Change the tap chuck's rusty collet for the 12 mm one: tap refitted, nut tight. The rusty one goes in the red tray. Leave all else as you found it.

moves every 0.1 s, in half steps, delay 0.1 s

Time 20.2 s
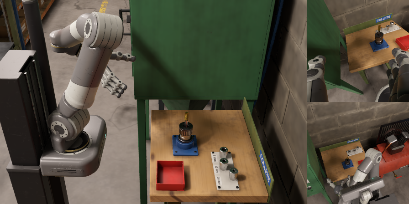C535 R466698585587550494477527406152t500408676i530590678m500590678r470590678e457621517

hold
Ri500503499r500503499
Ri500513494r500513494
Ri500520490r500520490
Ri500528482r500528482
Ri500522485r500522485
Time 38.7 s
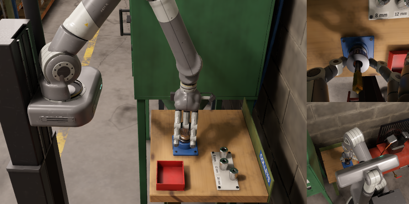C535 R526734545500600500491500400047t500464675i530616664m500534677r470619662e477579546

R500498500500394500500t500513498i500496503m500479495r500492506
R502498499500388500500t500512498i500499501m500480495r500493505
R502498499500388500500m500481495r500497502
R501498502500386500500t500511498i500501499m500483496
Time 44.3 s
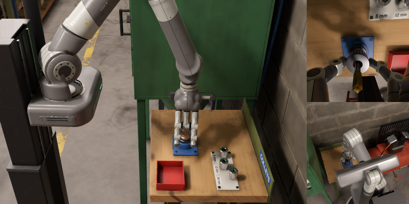C535 R526734544500600500493500400047t500463675i530620661m500534678r470619662e477579549

R500498500500392500500t500514497i500492506m500478494r500492506
R500498500499386498500t500512497i500492505m500480495r500492506
R500498500499386498500t500511498i500492505m500482496r500492505
R500498500500388500500t500510498i500493505m500483496r500493504
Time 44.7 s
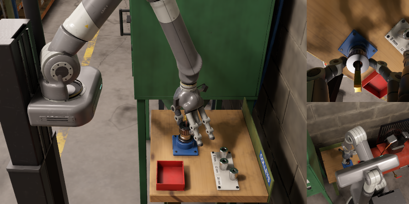C535 R526734545500600500568500427047t500463675i530609669m500534678r470611668e478578542

R500498500500390500500t500509498i500492504m500484496r500497502
R500498500500388500500i500494503m500485496r500495503
R502498499500388500500t500508498i500499500r500495503
R502498499500388500500i500497501m500486497r500497502
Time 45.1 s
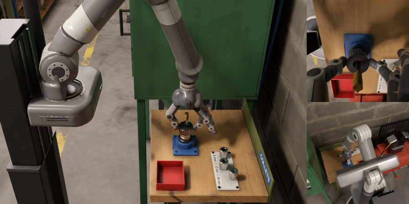C535 R526734545500600500600500505048t500463675i530601674m500534678r470605672e480578533

R500498500500388500500i500495502r500498501
R500500500500388500500t500510498i500495502
R500500500500388500500i500495502r500500499
R502498499500388500500t500509499r500499500
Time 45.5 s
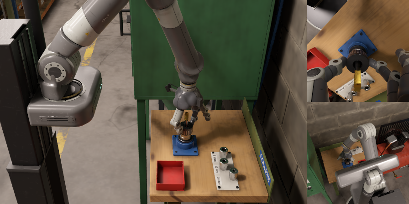C535 R526734545500600500561500579048t500462675i530597675m500534678r470601674e481579524

R502498499500388500500m500487497r500498501
R502498499500388500500t500509498r500495502
R500500500500388500500
R500500500500388500500t500507498m500489497
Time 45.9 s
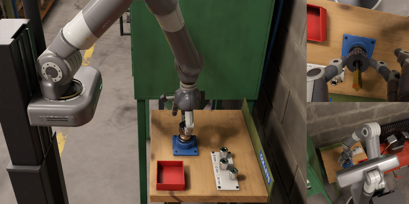C535 R526734545500600500479500598048t500463676i530595676m500534678r470598675e483581515

R500498500500390500500r500497501
R500500500500392500500t500506499m500490498
R500500500500394500500t500507499m500489498
R500498500500396500500m500488497
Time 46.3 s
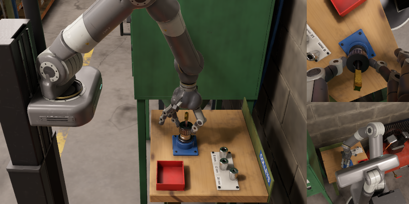C535 R526734545500600500413500548048t500463676i530595676m500534678r470595676e484583507

R500500500500396500500e506528445
R500500500500392500500e511552408
R501498498500414500500t500503499m500494499e510554413
R502500499500460500500t500501500m500500501
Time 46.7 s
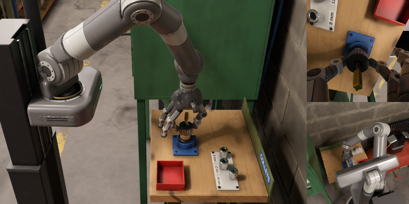C535 R526734545500600500404500471048t500463676i530595676m500534678r470594676e486590493

R501500502500516500500t500498500m500502500e499488519
R497502503500572500500t500497500m500503500e491452577
R498500501500602500500t500496500m500503499e487442601
R500498500500610500500t500494500i500509496m500505500r500509496
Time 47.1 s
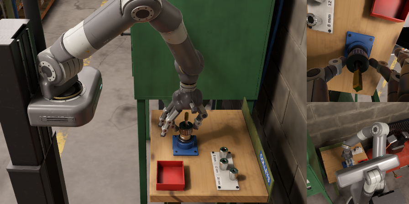C535 R525734545500600500400500496053t500461676i530595676m500537679r470594676e486589496

R502498499500610500500i500517491m500504500r500519490
R501500498500608500500t500497500i500517491r500520489
R500500500500608500500i500516489r500516489
R499498502500610500500i500515489r500512491
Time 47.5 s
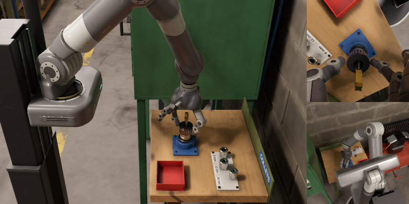C535 R526734545500600500431500572062t500456676i530611668m500541678r470612667e484583508

R498500501500610500500i500512491r500510492
R500500500500612500500r500507494
R500500500501612502500r500503497
R500500500501612502500i500502498
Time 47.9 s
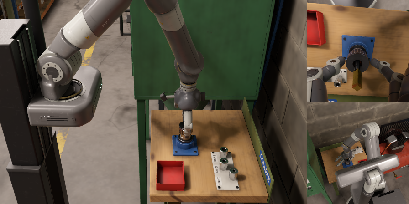C535 R526734545500600500510500599062t500456676i530623659m500541678r470623659e482580517

R500500500500612500500r500504496
R500498500500612500500
R498500501500610500500r500505496
R499500498500610500500r500505496
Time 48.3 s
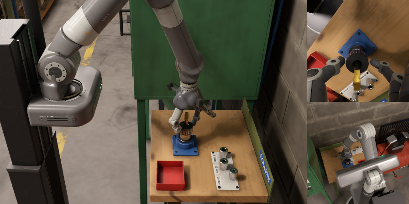C535 R526734545500600500583500556062t500456676i530623659m500541678r470622660e481579525

R500500500500612500500r500503497
R500500500500612500500
R500500500500612500500
R500500500500612500500r500503497
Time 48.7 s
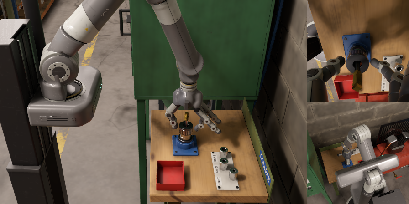C535 R526734545500600500596500473062t500456676i530623659m500541678r470623659e479578534

R500500500500612500500
R498500501500612500500
R498500499500610500500t500505500i500502498m500495500r500502498
R499500498500610500500r500502498
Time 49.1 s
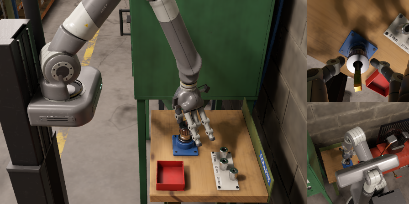C535 R526734545500600500542500409062t500456676i530623659m500541678r470623659e478578544

R500500500500594500500t500505500m500494500
R501500502500550500500t500505500m500495500
Rt500504499i500502498m500493498
Rt500510498i500499501m500483496r500499500
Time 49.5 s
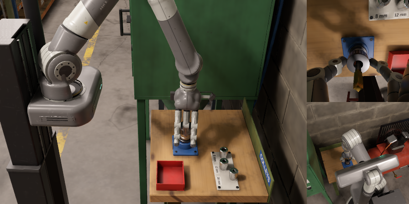C535 R526734545501600500488500401052t500462676i530622659m500537679r470622660e476579551

Rt500513497i500494505m500479494r500495504
R500500500500480500500t500512497i500492507m500481495r500492506
R500498500500436500500i500491507m500481495r500494505
R500498500500400500500t500510498i500492506m500483496r500496503
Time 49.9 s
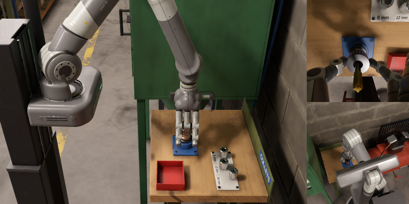C535 R526734545500600500501500400048t500464675i530616664m500535678r470612668e476579550

R500498500500390500500t500509498i500495504m500484496r500498501
R500498500500388500500i500497502m500485496
R500498500500388500500t500508498
R500498500500388500500m500486497r500496502
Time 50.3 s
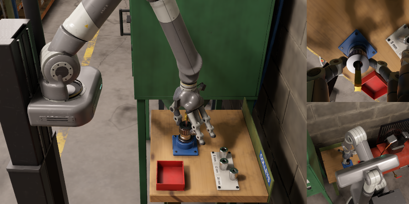C535 R526734545500600500576500435048t500463675i530609670m500535678r470608670e478578542

R500498500500388500500i500499501r500494503
R502498499500388500500r500494503
R502498499500388500500r500494503
R500498500500388500500r500494503
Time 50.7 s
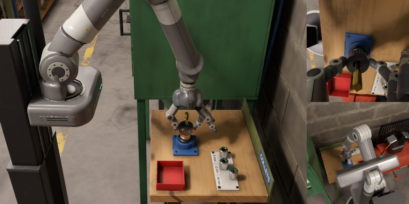C535 R526734545500600500599500516048t500463675i530607671m500534678r470603673e480578533

R500498500500388500500
R502498499500388500500i500502499r500495502
R502498499500388500500
R502498499500388500500
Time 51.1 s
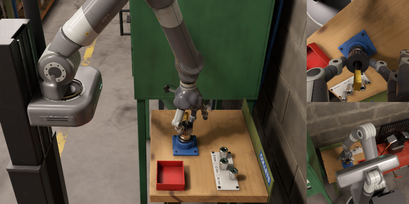C535 R526734545500600500552500586048t500462676i530607671m500534678r470597675e481579524

R500498500500388500500
R500498500500388500500
R500498500500388500500
R500500500500388500500
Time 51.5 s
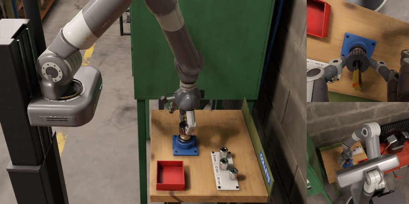C535 R526734545500600500468501595048t500462675i530608670m500534678r470595676e482580516

R500500500501390502500m500488497r500499500
R502498499501394502500
R500498500500394500500
R500498500500392500500t500508499
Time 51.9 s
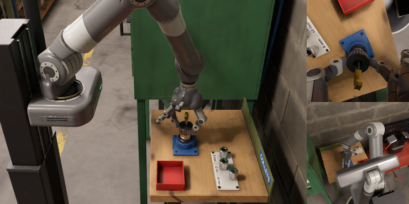C535 R526733545500600500408500539048t500463675i530608670m500535678r470594676e484583507

R500500500500392500500e506526445
R499500498500400500500t500505499m500490498e508542419
R499498498502438499500t500502499m500496499e505534439
R500500500500488500500t500499500m500501500
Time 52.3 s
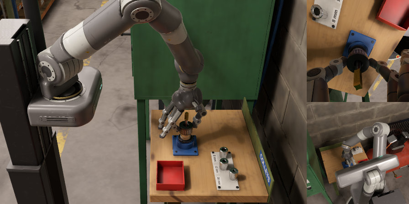C535 R526733545500600500407500464048t500463676i530608670m500535678r470594676e485589494

R499500502500542500500t500498500m500502500e495474545
R501500502500584500500t500497500m500503500e490462567
R500498500500600500500t500496500m500504500
R499500498500604500500t500495500i500508494m500505500r500514493
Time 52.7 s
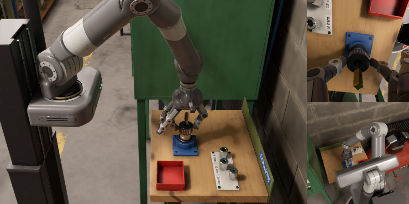C535 R526733545500600500400500503054t500461676i530608670m500538678r470594676e485587499

R499500498500604500500m500504500r500517491
R501500502500606500500i500509493m500502500r500521488
R499500502500608500500i500510492r500515490
R500500500500610500500i500509492r500512491
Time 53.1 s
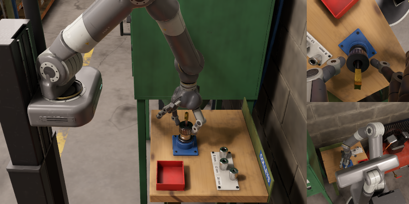C535 R526734545500600500434500575061t500457676i530616664m500542678r470613666e484583507

R500500500500612500500i500507494r500509493
R500498500500612500500
R500498500500612500500r500504497
R500500500500612500500
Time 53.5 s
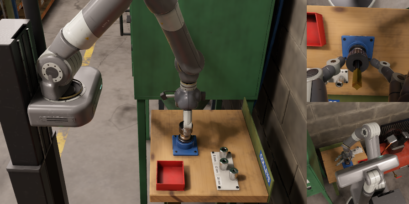C535 R526733545500600500514500599062t500457676i530624657m500542678r470624658e482580516

R500500500500612500500
R500500500502612499500
R500500500502612499500
R498500499500610500500
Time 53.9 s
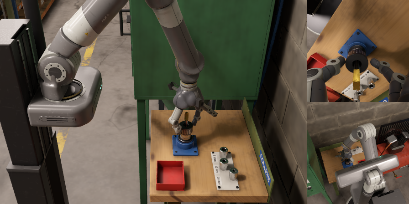C535 R526733545500600500585500553062t500457676i530625657m500542678r470625657e481579524

R500500500500610500500
R500500500500612500500
R499500498500612500500
R498500501500612500500
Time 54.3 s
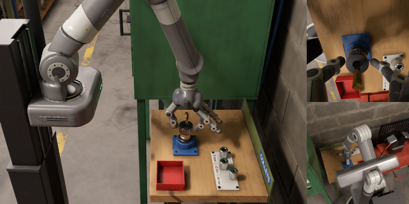C535 R526733545500600500595500470062t500457676i530625657m500542678r470625657e479578533

R498500501501612502500
R500500500501612502500
R500500500500610500500t500505501m500495500
R498500501500610500500
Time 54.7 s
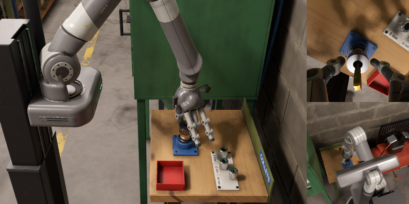C535 R526733545500600501538501408061t500457676i530625657m500541678r470625657e478578542

R498500501498586501500t500505500m500495500
R500500500498540501500t500501500m500499500
Rt500506499i500498502m500490498r500499501
Rt500512497i500494505m500480495r500495504
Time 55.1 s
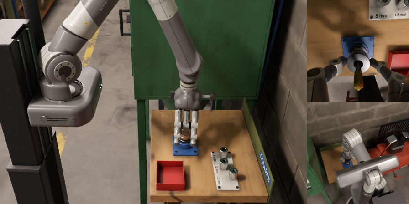C535 R526733545500600500488500401053t500461676i530625657m500538678r470625657e476579550

Rt500519495i500493506m500472491r500491507
R500500500500474500500t500519495i500493506m500472491r500492507
R500498500500428500500t500519495i500492506m500471491r500492506
R500498500500396500500t500518495i500492506m500472491r500492506
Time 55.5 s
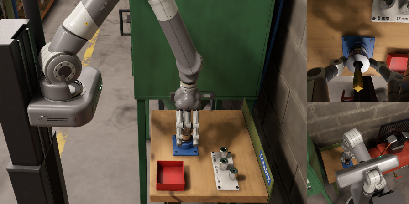C535 R526734545500600500505500400047t500464675i530618663m500534678r470617664e476579549

R500498500502388499500t500517496i500492506m500473492r500492506
R500498500502388499500t500516496i500492505m500474493r500492505
R502498499500386500500m500475493r500493504
R502498499500388500500i500497502r500497502
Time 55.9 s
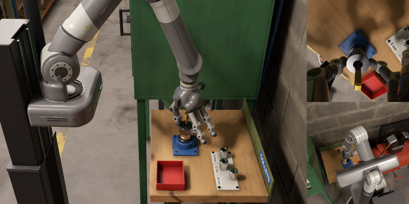C535 R526734545500600500579500438047t500464676i530608670m500534678r470607671e478578540

R502498499502388499500t500516496i500495502m500476493r500496502
R502498499502388499500t500515496i500495503r500496502
R502498499500388500500i500496502m500477493r500497501
R502498501500388500500i500496502r500497501
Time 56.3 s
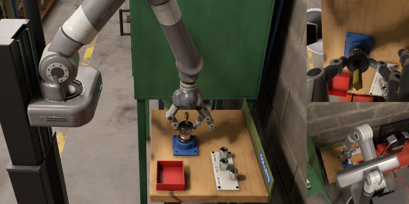C535 R526733545500600500598500520047t500464676i530602673m500534678r470602673e480578531

R502498501500388500500r500496502
R500498500500388500500
R500498500500388500500i500497501r500495502
R501498502500386500500
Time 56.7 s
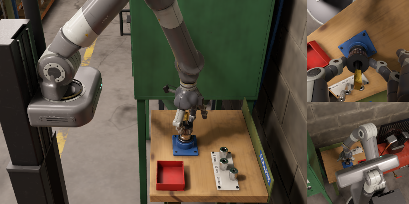C535 R526733545500600500547500588047t500463676i530599675m500534678r470598675e481579523

R500498500500388500500
R502498499500388500500t500516496i500497501r500499500
R502498501500388500500
R500498500500388500500
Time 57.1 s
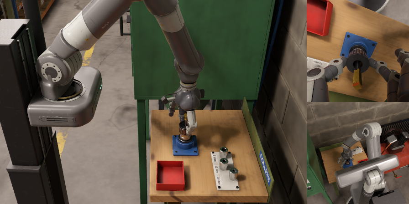C535 R526733545500600500463500593047t500463676i530595676m500534678r470595676e482581514

R500498500500390500500
R500498500500394500500
R500498500500396500500
R500498500500396500500e508524450
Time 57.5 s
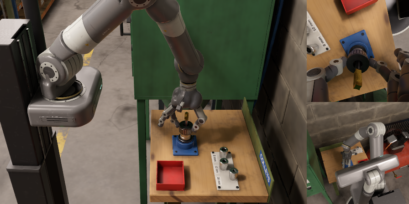C535 R526733545500600500406500535047t500463676i530594676m500534678r470594676e484584505

R500498500500394500500e513546416
R500500500500404500500e512558404
R502498499500446500500
R500498500
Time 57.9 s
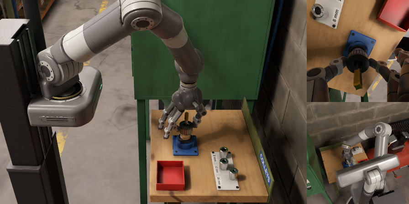C535 R526733545500600500407500463047t500463676i530594676m500534678r470594676e486593489

Re498504494
hold
hold
R500470500
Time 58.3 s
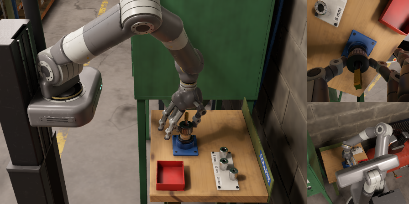C535 R526733545500600500408500461047t500464676i530594676m500534678r470594676e486594487

R500436500500500500500
R498410499
R501400502500504500500
R519408518501524502500
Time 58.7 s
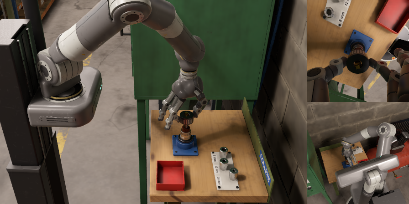C535 R526718545501600500408501462047t500464676i530594676m500534678r470594676e479587486

R540428535501548502500
R558480549501568502500e537510540
R571528558500582500500e570538548
R571558558500582500500
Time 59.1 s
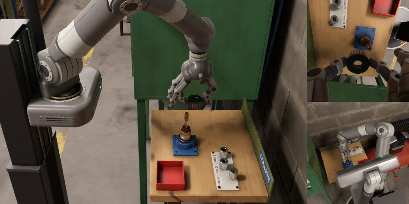C535 R535708553500600500400500502047t500464676i530594676m500534678r470595676e477583492

R563570552500574500500
R550580543499562498500
R540592533499548498500
R526602520501530498500
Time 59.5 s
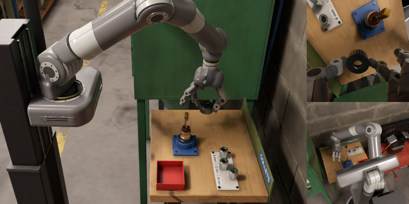C535 R548725564499600500415499552047t500464676i530594676m500534678r470595676e494595504

R512604507501514498500
R502594499
R498582501e527550507
R498560501e519540503
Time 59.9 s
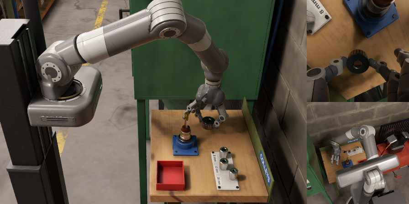C535 R551746566499600500421499561047t500463676i530594676m500534678r470595676e503609510

R499540498t500511498m500483496
R499518498t500504499m500494499
Rt500499500m500501500
Rt500498500m500502500
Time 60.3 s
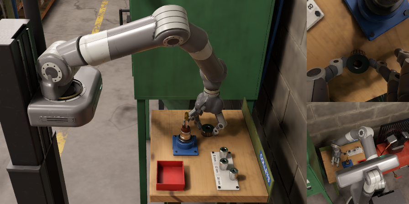C535 R551754566500600500420500560049t500463676i530594676m500535678r470595676e507615511

Rt500497500m500503500
Rt500496500m500503500
Rt500491500i500514493m500508500r500514493
Rt500493500i500520489m500507500r500517491
Ri500522486r500521488
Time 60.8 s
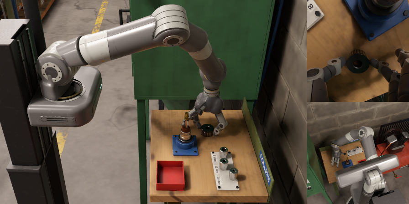C535 R551754566500600500420500560061t500457676i530601674m500541678r470601673e507615511

Ri500516489r500518488
R499486498499498498500i500512491r500513490
R498458499498496499500i500508494r500508493
R489430497493488496500t500508500i500504496m500492500
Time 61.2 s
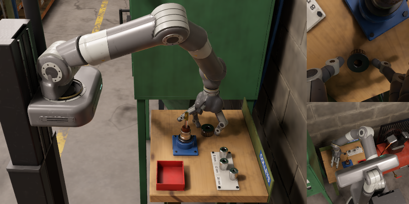C535 R551751565501600500420501559067t500454676i530622660m500544678r470621660e506614511

R473412491483472490500t500502500m500497500
R457410486472454487500t500509499i500498502m500486498r500497502
R444420484462438487500t500505500i500503497m500495500r500501499e442410554
R437430479454432489500m500495500e441420567
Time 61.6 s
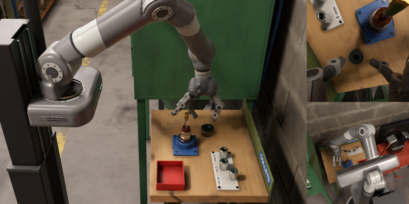C535 R544733563511598486407515535054t500459675i530620661m500536677r470622659e497597515

R432434476446430491500t500504501m500498501e438430578
R430440477439428495500t500504500i500503497m500494499r500501500
R431448473432430501500t500512497i500500499m500481495r500495505
R442472468433438505500t500502500i500504496m500497500r500500501
